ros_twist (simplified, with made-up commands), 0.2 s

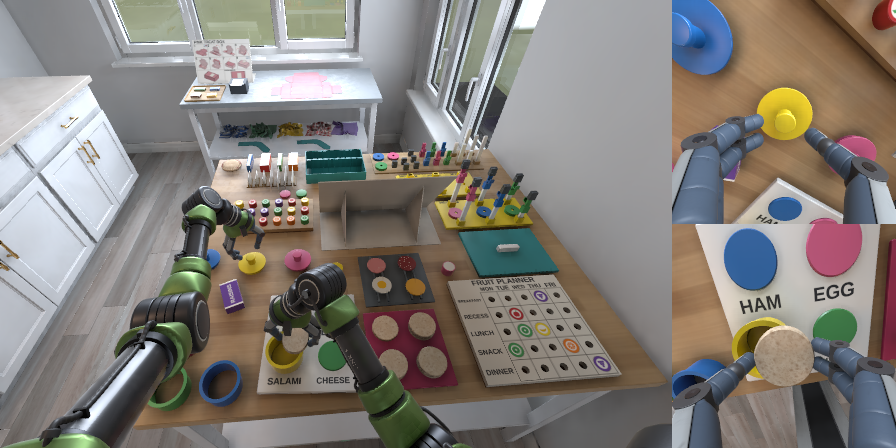R 457 79 966, 0 0 -100, -10 -100 0, 59, tips 0 -39 145, 12 37 146, -12 38 147. L 758 245 942, 1 -1 -100, 51 -86 1, 44, tips 0 31 145, 12 -30 146, -12 -30 146. Base. Camera 116 -2 1691, 70 -3 -71, -5 -100 0

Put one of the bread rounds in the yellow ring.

right_twist: {linear: {x: -0.023, y: 0.093, z: 0.007}, angular: {x: 0.00, y: 0.00, z: 0.19}}
right_gripper: {position: 0.044}
right_thumb: {thumb_x: 0.000, thumb_y: 0.000, thumb_z: 0.000}
right_index: {index_x: 0.000, index_y: 0.000, index_z: 0.000}
right_middle: {middle_x: 0.000, middle_y: 0.000, middle_z: 0.000}
left_twist: {linear: {x: 0.000, y: 0.002, z: 0.000}, angular: {x: 0.00, y: 0.00, z: 0.00}}
left_gripper: {position: 0.044}
left_thumb: {thumb_x: 0.000, thumb_y: 0.000, thumb_z: 0.000}
left_index: {index_x: 0.000, index_y: 0.000, index_z: 0.000}
left_middle: {middle_x: 0.000, middle_y: 0.000, middle_z: 0.000}
cmd_vel: {linear: {x: 0.000, y: 0.000}, angular: {z: 0.00}}
